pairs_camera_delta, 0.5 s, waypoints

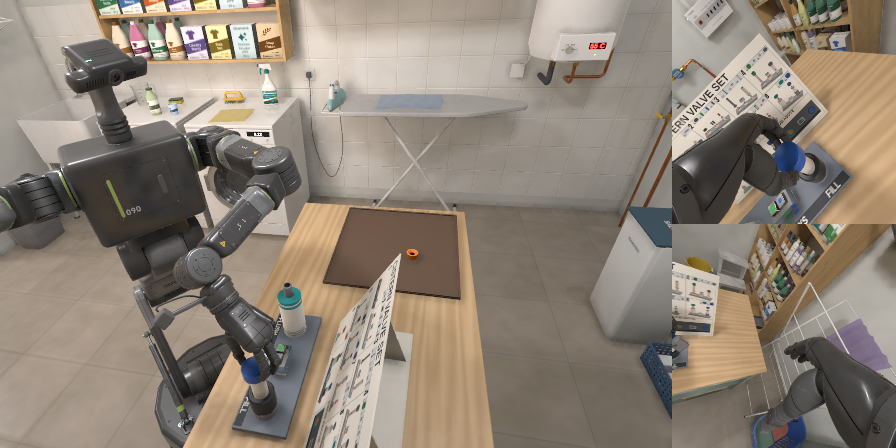R -444 116 466, 6 82 57, 59 43 -68, 96, tips 15 -12 123, 21 106 124, 4 106 125, -13 107 122, -28 104 102. L -158 276 734, 4 85 53, -87 -23 43, 39, tips 15 -18 124, 24 -73 125, 6 -71 124, -10 -43 56, -22 -42 51. Base. Camera 1654, -6 -82 -57

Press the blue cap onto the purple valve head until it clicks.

R: position x=+2 y=+2 z=-2 rotation rx=+0.1 ry=-0.1 rz=+0.1 | L: position x=+0 y=+1 z=+1 rotation rx=+0.9 ry=-0.2 rz=+0.1 grip=+5 thumb thumb_x=+0 thumb_y=+3 thumb_z=+0 index index_x=+0 index_y=-3 index_z=+0 middle middle_x=+0 middle_y=-3 middle_z=+1 ring ring_x=+0 ring_y=+0 ring_z=+0 little little_x=+0 little_y=+0 little_z=+0 | base forward=+0 left=+0 turn_left=+0.0
